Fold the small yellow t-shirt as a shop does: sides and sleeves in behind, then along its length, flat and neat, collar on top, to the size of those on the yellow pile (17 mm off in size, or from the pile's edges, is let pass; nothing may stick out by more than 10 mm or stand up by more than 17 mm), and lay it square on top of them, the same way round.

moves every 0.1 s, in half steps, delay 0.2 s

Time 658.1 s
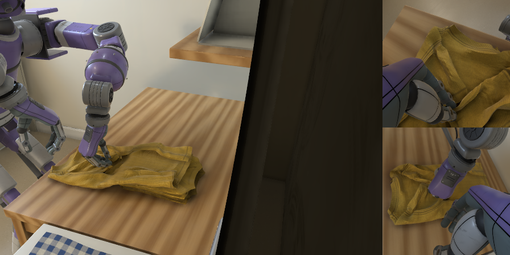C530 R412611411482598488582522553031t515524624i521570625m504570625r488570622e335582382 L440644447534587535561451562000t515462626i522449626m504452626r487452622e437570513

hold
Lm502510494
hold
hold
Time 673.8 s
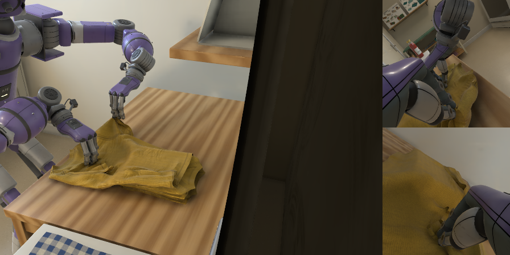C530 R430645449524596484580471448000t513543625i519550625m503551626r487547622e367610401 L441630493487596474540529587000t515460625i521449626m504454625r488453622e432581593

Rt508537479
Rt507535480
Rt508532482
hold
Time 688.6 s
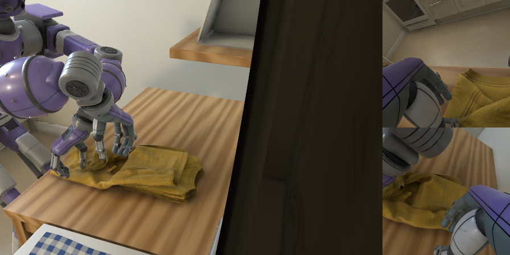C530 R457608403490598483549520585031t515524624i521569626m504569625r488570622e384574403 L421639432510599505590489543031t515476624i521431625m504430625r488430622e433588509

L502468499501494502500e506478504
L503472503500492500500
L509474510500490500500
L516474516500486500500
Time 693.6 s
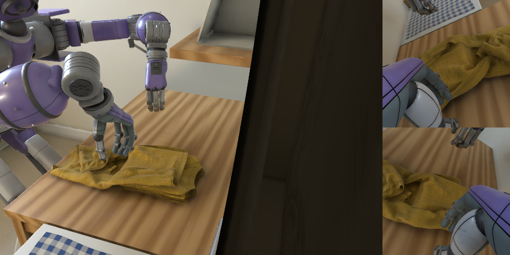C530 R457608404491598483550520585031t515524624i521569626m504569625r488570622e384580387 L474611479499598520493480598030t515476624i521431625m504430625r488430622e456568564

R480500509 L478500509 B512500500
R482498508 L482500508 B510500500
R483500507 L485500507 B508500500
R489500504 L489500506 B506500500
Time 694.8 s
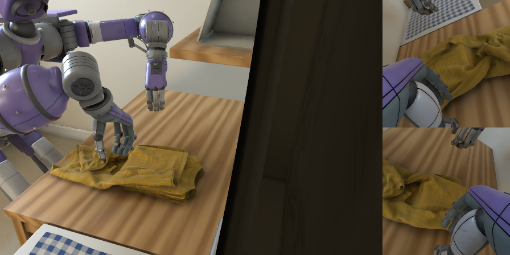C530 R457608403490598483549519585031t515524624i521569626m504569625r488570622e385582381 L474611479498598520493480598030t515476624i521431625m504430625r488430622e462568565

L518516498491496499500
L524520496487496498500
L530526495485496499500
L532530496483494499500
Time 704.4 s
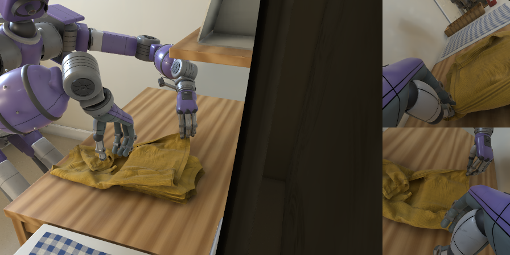C530 R457608403490598483549520585031t515524624i521569626m504569625r488570622e385582381 L500629464506597475492526596000t515457624i522447627m504453625r488453622e461588562

L499486477515506495500
L498492475516506497500
L498492473517506495500
L497490472517506495500
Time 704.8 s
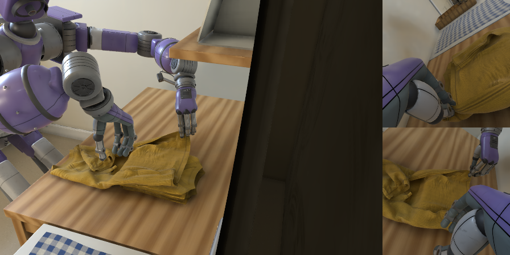C530 R457608403490598483549520585031t515524624i521569626m504569625r488570622e385582381 L500627460508599487496514599000t515456624i522447627m504453625r488453622e464583554

L497492470517506495500
L497496470517506493500
L497498472517506493500
L497500472517508495500
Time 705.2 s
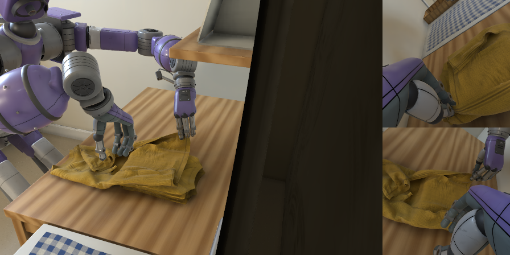C530 R457608403490598483549520585031t515524624i521569626m504569625r488570622e385582381 L500625454512599499501501600000t515456624i522447626m504453625r488453622e466578544

L495502472517508495500
L495506470519508494500
L495510470521508493500
L495510472521506493500
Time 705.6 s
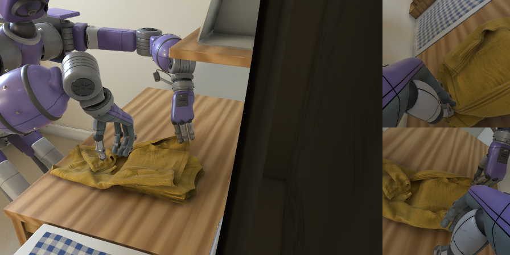C530 R457608403490598483549520585031t515524624i521569626m504569625r488570622e385582381 L499625448517598511506487599000t515456624i522447626m504453625r488453622e466576532

L496512474519506494500
L496514476517506495500
L497512478515504495500
L496512482513500496500
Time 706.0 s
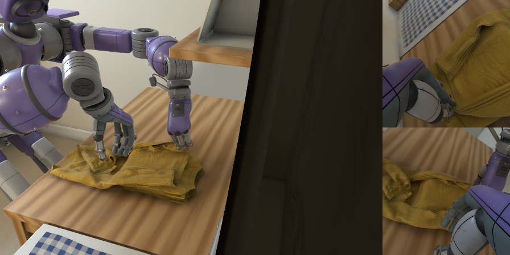C530 R457608403490598483549520585031t515524624i521569626m504569625r488570622e385582381 L498628443522594525511472595000t515456624i522447626m504453625r488453622e463574519

L497514484513500496500
L495516485512500498500
L495516485512500498500
L498516488512500498500
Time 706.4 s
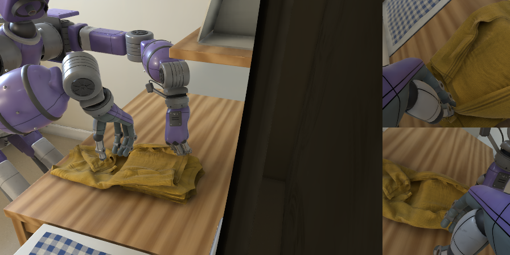C530 R457608404490598483549520585031t515524624i521569626m504569625r488570622e385582381 L498630439524591535511462592000t515456624i522447627m504453625r488453622e460574509

L499514490510500499500
L498510492
L496506495504500499500
L499504498
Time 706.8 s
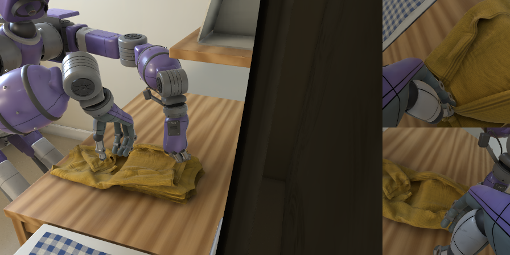C530 R457608403490598483549520585031t515524624i521569626m504569625r488570622e385582381 L497633437525587542510455589000t515456624i522447627m504453625r488453622e456576502

hold
hold
hold
hold
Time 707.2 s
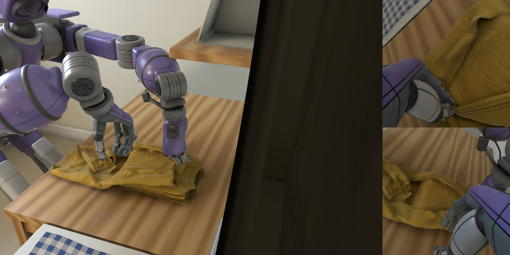C530 R457608403490598483549520585031t515524624i521569626m504569625r488570622e385582381 L497634437525587543510454588000t515456624i522447627m504453625r488453622e455576501

hold
hold
hold
hold
hold
hold
hold
hold
hold
hold
L500500500
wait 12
L502502499496500501500t505468482i496526488m501510494r500499500
L503502497490500501500t502484491i498513494m500500497r499492500e509496516
L503502497488500502500t500508499i499493499m500488500r499484501
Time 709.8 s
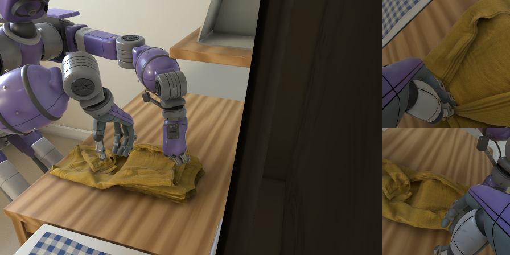C530 R457608403490598483549519585031t515524624i521569626m504569625r488570622e385582381 L497634436525587543510454588000t515456624i522446627m504452625r488453622e456576501

L504502499488500502500t499520501i499486499m499476502r500482500
L500502500486500502500t499523502i498485499m500479501r501489499
L500500500482500502500t499518502i499488499r501491499
L500500500480500502500t500506500i499495499m500498498r500494500
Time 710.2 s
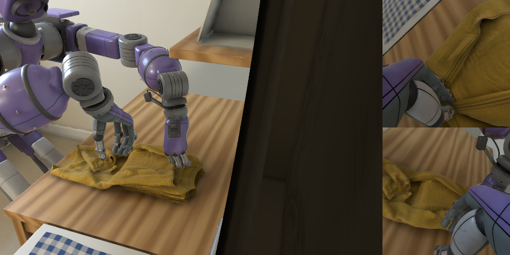C530 R457608403490598483549519585031t515524624i521569626m504569625r488570622e385582381 L498635436524591535511462592014t515466623i522438626m504436626r487437622e458576507

L502500499482500504500i500498500m500501499
L501500497484500503500t500498500
L499500496486500502500t500499500i500501500
L499498496488500502500i500501500
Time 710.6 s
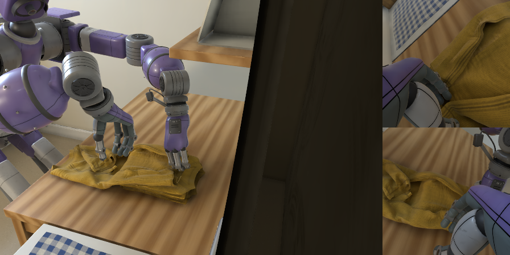C530 R457608403490598483549519585031t515524624i521569626m504569625r488570622e385582381 L498635435522595522511475596032t515477624i521430625m504430625r488430622e461578514

L499500496490500501500
L501500496492500501500
L501498496494500500500
L499494498496500501500
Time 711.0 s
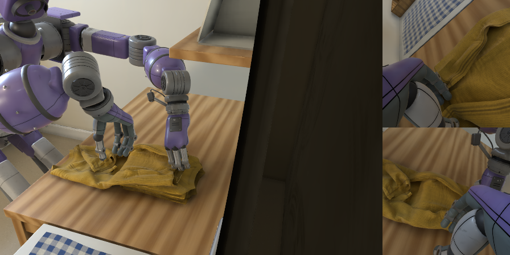C530 R457608403490598483549519585031t515524624i521569626m504569625r488570622e385582381 L497635434521597514511484598030t515476624i521431625m504430625r488430622e462580518

L500486500497500503500
L501476502497500505500
L503470501496500506500
L502468499496500506500
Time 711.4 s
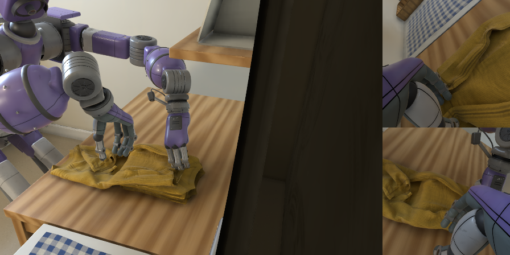C530 R457608403490598483549519585031t515524624i521569626m504569625r488570622e385582381 L497632433520597510511487598030t515476624i521431625m504430625r488430622e463579519

L501470502497498505500
L495474504499498504500
R498500501500502500500 L492476509502496506500
R496500501500506500500 L487478517502492506500e507478521
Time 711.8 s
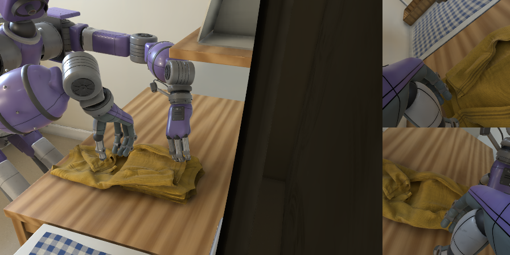C530 R457608403490598483549519585031t515524624i521569626m504569625r488570622e385582381 L497626434516598508511490599030t515476624i521431625m504430625r488430622e463577520

R496500499500508500500 L481478527504490505500
R494500500500508500500 L476478535504486505500
R492500501500510500500 L470478539504484505500
R492500501498512501500 L466478545504482505500
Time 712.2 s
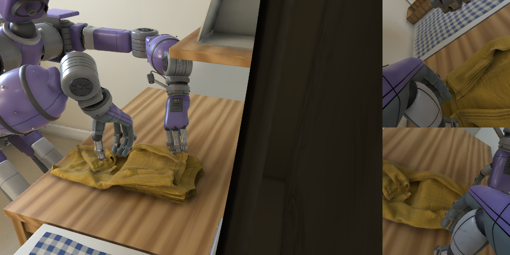C530 R456608403489598484553520582031t515524624i521569626m504569625r488570622e383582381 L494621438512599511505488599030t515476624i521431625m504430625r488430622e465572526

R492500501498512501500 L463478550504480505500
R492500501500514500500 L462480552504478507500
R490500501500514500500 L459480555504476507500
R490500501500514500500 L459480555504478507500e497476556
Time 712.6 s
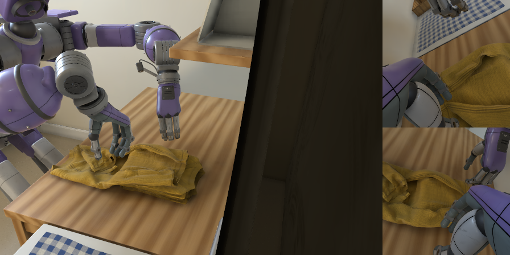C530 R454608404488598484560520577031t515524624i521569626m504569625r488570622e381582379 L486616448507599514491486599030t515476624i521431625m504430625r488430622e466569539

R489500499498514501500 L457482556504478507500e494474554
R489500499499514503500 L460484553504478507500
R492500501501514502500 L463486550504480505500
R494500500500512500500 L467486546504482505500
